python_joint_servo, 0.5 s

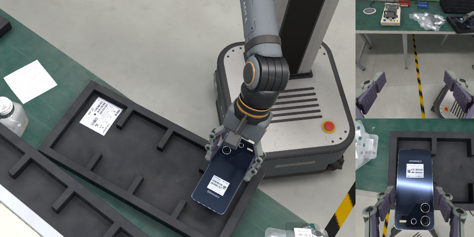R joints 0 8 75 -9 -56 43, 479 -328 828, 33 -25 -91, -61 -79 0, 75. L joints -12 41 86 96 -54 106, 471 299 974, 48 -64 -60, -75 -66 9, 106. Torso joints 921. Camera 912 -503 1859, -47 7 -88, 13 99 1
right.servo_j([-0.005, 0.133, 1.314, -0.157, -0.975, 0.745])
right.gripper.move(0.075)
left.servo_j([-0.206, 0.707, 1.505, 1.672, -0.936, 1.845])
left.gripper.move(0.106)
torso.move(0.921)

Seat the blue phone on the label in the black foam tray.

right.servo_j([-0.227, 0.411, 1.440, 0.052, -0.834, 0.799])
right.gripper.move(0.068)
left.servo_j([-0.205, 0.707, 1.503, 1.672, -0.937, 1.844])
